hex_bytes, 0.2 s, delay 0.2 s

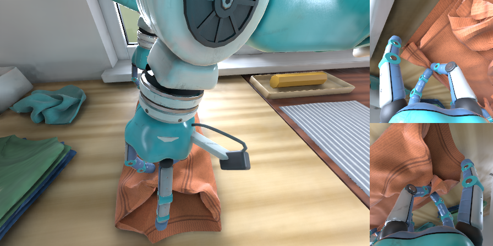R -50 207 102, -26 96 -8, -93 -27 -26, 0, tips 0 -8 120, 75 0 122, 0 5 118, -81 0 120. L -120 221 370, -25 97 -3, 95 25 18, 0, tips 0 7 121, 76 0 122, 0 -5 118, -76 0 122. Base. Head -8 45. Camera 254, 0 71 71, 100 0 0

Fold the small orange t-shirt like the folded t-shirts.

8047C98247F88027DFFFF8008008008008008008008008008008008008018278118188027FEFFF800800800800800800800800800800800800800800800800800
